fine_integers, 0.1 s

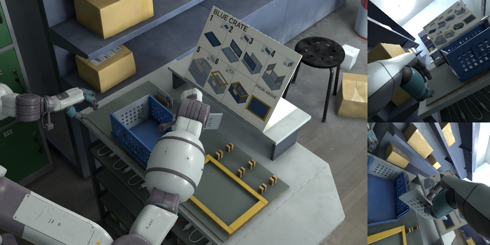R 779 -124 249, 35 14 -92, 41 87 29, 1, tips 23 48 153, 30 70 152, 6 69 153. L 532 253 91, 50 9 -86, -85 -14 -51, 27, tips 21 -34 153, 30 -82 154, 6 -82 155. Base. Camera 150 -1083 1361, 37 61 -70, 86 -52 0
77931,-12439,24912,6668,27244,3174,141,2270,4793,15311,3042,7011,15235,569,6938,15250,53165,25324,9132,-20568,17425,-4669,2741,2149,-3415,15276,3000,-8191,15438,572,-8203,15458,0,0,0

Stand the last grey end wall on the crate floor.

76060,-12370,24644,4455,27558,4369,0,2283,5634,15046,2980,6491,15036,627,6508,15080,53167,25350,9121,-20569,17414,-4655,2810,2136,-3400,15277,3011,-8240,15502,569,-8200,15462,-1,13,-1
